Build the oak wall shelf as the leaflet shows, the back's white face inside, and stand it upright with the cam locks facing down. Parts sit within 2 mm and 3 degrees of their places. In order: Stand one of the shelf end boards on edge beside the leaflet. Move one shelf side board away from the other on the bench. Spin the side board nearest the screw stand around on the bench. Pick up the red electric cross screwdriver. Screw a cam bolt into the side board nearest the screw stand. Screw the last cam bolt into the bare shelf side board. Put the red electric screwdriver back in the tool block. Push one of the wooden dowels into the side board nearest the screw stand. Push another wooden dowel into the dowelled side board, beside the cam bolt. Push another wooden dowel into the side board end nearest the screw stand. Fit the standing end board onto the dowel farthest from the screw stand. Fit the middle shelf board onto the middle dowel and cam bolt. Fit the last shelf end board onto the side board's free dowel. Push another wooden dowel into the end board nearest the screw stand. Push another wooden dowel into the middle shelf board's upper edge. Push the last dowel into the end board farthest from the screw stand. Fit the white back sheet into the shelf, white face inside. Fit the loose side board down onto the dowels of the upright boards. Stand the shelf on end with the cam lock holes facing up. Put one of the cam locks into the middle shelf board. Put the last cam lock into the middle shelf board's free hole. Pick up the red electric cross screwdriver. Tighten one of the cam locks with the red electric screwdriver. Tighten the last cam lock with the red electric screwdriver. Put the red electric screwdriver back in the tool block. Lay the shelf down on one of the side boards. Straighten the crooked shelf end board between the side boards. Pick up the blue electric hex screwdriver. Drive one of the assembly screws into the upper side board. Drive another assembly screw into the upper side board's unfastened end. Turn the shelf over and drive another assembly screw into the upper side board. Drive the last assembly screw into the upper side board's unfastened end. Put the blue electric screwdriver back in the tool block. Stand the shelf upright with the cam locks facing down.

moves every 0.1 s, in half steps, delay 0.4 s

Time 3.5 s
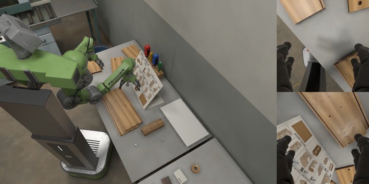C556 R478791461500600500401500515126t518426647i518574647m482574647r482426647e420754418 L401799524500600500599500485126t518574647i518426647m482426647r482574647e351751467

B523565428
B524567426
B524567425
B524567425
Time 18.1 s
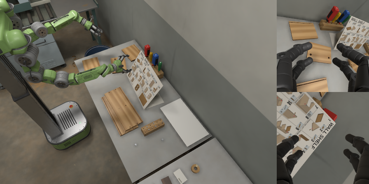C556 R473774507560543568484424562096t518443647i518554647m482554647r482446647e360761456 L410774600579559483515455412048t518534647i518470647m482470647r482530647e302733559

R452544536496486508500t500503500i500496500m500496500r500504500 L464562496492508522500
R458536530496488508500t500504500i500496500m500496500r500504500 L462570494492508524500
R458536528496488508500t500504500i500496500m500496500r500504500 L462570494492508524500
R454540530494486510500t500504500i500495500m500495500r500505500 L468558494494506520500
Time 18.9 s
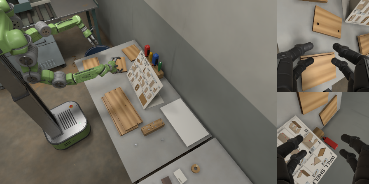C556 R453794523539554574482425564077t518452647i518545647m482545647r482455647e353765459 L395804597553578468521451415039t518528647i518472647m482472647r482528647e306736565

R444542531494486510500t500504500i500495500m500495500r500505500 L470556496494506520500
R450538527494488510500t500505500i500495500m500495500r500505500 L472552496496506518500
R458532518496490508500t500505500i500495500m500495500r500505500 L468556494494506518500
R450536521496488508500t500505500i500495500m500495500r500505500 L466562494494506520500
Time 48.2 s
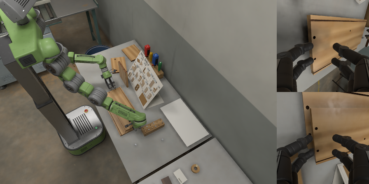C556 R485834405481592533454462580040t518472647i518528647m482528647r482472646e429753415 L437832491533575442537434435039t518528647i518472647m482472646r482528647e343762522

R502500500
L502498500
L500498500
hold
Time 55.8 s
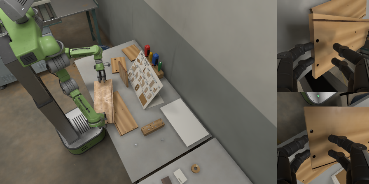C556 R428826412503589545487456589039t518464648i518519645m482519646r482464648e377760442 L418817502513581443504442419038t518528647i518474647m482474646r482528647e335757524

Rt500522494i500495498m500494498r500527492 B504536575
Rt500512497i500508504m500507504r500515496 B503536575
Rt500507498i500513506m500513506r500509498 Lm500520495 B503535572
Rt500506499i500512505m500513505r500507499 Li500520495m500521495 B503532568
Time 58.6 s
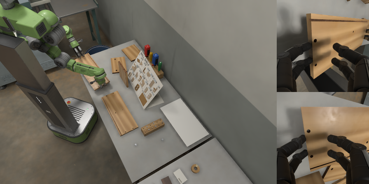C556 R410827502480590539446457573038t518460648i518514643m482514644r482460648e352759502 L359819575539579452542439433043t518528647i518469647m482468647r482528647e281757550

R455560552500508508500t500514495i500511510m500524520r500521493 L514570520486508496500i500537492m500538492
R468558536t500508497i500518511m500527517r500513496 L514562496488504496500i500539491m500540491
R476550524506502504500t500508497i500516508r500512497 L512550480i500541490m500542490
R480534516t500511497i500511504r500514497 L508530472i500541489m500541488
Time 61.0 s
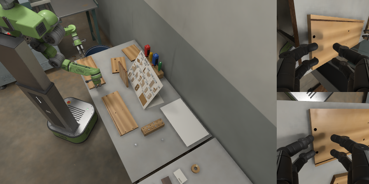C556 R400838509480591535458460581036t518474646i518525647m482525647r482474646e340761504 L356835596531573440535432435033t518528647i518479645m482480645r482528647e296754578

R518488494496510500500 L476470518510498502500
R528480492494516500500 L466454530516496504500
R532480490494518500500 L466456528516496504500
R532482490494518502500 L472460524514496504500
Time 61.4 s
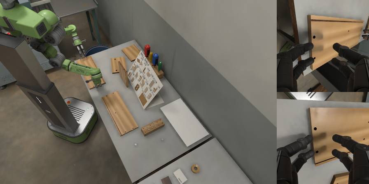C556 R400838510480591535458460581040t518472646i518528646m482528647r482472646e340761504 L356835596531573440535432435039t518528647i518472647m482473647r482528647e296754578

R530486490494516502500 L474462526512498504500
R534484490494518500500 L472462528512498504500
R540484490492522502500 L470460528514498504500
R546482488490524502500 L470462524514496504500
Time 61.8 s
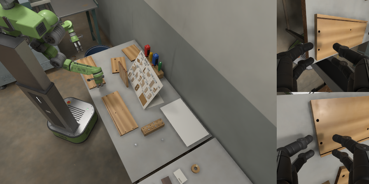C556 R407835508484593533468463587040t518472646i518528646m482528647r482472646e343760503 L350827603531580449538440429039t518528647i518472647m482473647r482528647e291753573

R544484488490522500500 L474464524512496502500
R532488490494518500500 L476466522512498502500
R516494494 L476466522512498504500
L474466522512498504500e490496492
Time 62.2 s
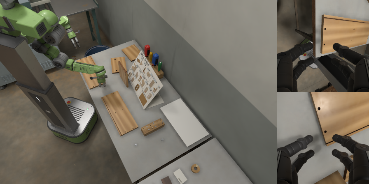C556 R415832506487594530482468593040t518472646i518528646m482528647r482472646e348760502 L344818609530586458541449424039t518528647i518472647m482473647r482528647e287751570

L472462526512498502500e490496494
L470460526514498504500e490494494
L470460526514496504500
L472462524514496504500
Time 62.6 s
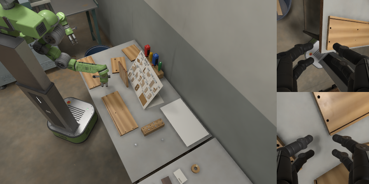C556 R421830504490595528492471595040t518472646i518528646m482528647r482472646e353760501 L339811615529590467544457421039t518528647i518472647m482473647r482528647e284749568

L474464524512498504500
L476466524512498504500
L476466524512496502500
L474466522512496502500
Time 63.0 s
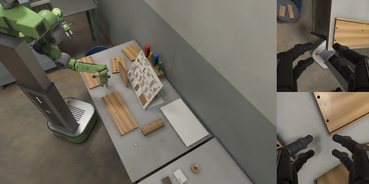C556 R421830504490595528492471595040t518472646i518528646m482528647r482472646e352760501 L333803621528593477547466418039t518528647i518472647m482473647r482528647e281747566

L472464524514498504500
L470460526514498504500
L470460526514496504500
L472462524514496504500
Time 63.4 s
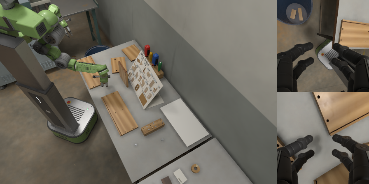C556 R421830504490595528492471595040t518472646i518528646m482528647r482472646e352760501 L327796627526596486549475417039t518528647i518472647m482473647r482528647e280745565

L474466522512498504500
Re500498500 L476466522512498504500e498506506
Re500496500 L476466524512496502500e498510506
Re500496500 L474464524514496502500e496504504
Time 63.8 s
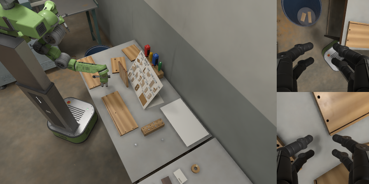C556 R421830504490595528492471595040t518472646i518528646m482528647r482472646e352760501 L321788633524597497552485416039t518528647i518472647m482473647r482528647e278743565

L472462524514498504500
L470462524514498504500
L472462526514496504500
L472462526514496504500
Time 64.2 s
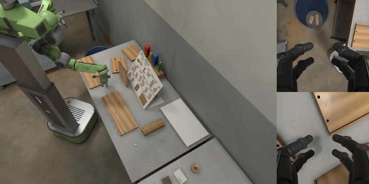C556 R421830504490595528492471595040t518472646i518528646m482528647r482472646e352759501 L316781638522597507554493416039t518528647i518472647m482473647r482528647e277744565

L474464524514496504500
L474466522512496502500
L476466522512498502500
L474464522514498504500
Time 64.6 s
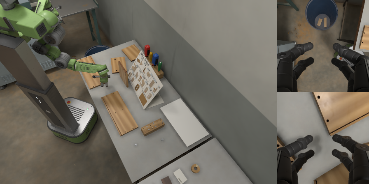C556 R421830504490595528492471595040t518472646i518528646m482528647r482472646e352759501 L310773645519597517556504417039t518528647i518472647m482473647r482528647e276742566

L472464524514496504500
L472462526514496504500
L472460526514496504500
L472462524514498502500
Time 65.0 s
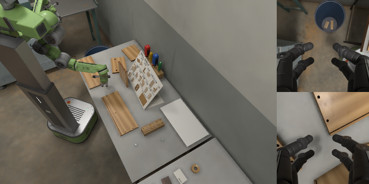C556 R421830504490595528492471595040t518472646i518528646m482528647r482472646e353759501 L305765650517595526557512419039t518528647i518472647m482473647r482528647e276741568

L474466522514498502500
L474464524514496504500
L468458530516494504500
L470458528516496504500
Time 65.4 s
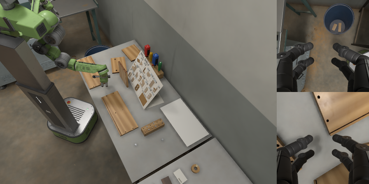C556 R421830504490595528492471595040t518472646i518528646m482528647r482472646e353759501 L299757656513592536559522422039t518528647i518472647m482473647r482528647e275740570

L482476514
L494492502
hold
hold
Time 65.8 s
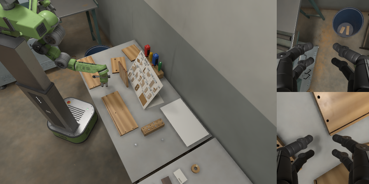C556 R421830504490595528492471595040t518472646i518528646m482528647r482472646e353759501 L293749663510588546561531427039t518528647i518472647m482473647r482528647e274739572

hold
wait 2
L498500498
hold
hold
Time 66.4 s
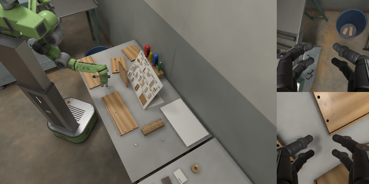C556 R421830504490595528492471595040t518472646i518528646m482528647r482472646e352759501 L292747664509587549561534428039t518528647i518472647m482473647r482528647e274738573

hold
Rt500492502i500508502m500508502r500492502
Rt500469502i500531502m500531502r500469502
Rt500445493i500556493m500556493r500444493
Rt500440480i500562481m500562481r500438481
Rt500459479i500545479m500545479r500455479
Rt500483488r500477486
Rt500493494i500508494
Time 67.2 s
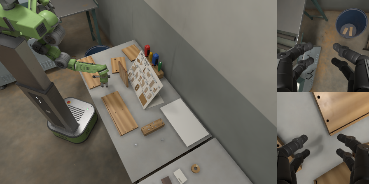C556 R421830504490595528492471595080t518451649i518547650m482547650r482453649e352759501 L292747664509587548561534428039t518528647i518472647m482473647r482528647e274738573

Rt500493493m500502498
Rt500497497
B500500498
B500500488
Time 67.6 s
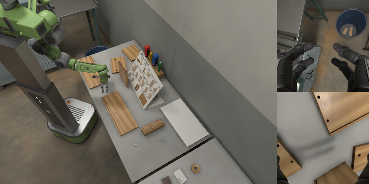C556 R421830504490595528492471595126t518403631i518601629m482601630r482399629e353759501 L292747664509587548561534428039t518528647i518472647m482473647r482528647e274738573

B500501472
B501502456
B501503443
B501503435
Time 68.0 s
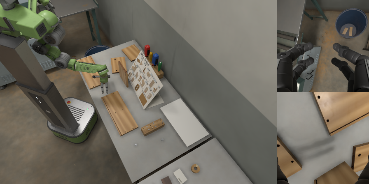C556 R421830504490595528492471595126t518399627i518602629m482601629r482397629e353759501 L292747664510587548560534428039t518528647i518472647m482473647r482528647e274738573

B501502433
L498498496 B501502436
B501502444
B501502456
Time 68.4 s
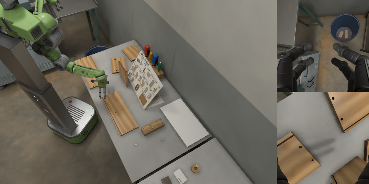C556 R420830488494595529506471596126t518399627i518602629m482601629r482397629e352759496 L315747665516587547549534420039t518528647i518472647m482473647r482528647e282738577

B501501472
hold
hold
hold
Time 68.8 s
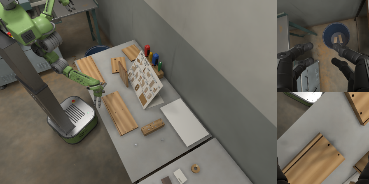C556 R415830468499595530523471593126t518399627i518602629m482601629r482397629e350759488 L344747661524587543534534412039t518528647i518472647m482473647r482528647e297739581

hold
hold
R502500496500502500500t500501500m500499500r500501500
R516500488496510502500t500502501i500497502m500498501r500504502
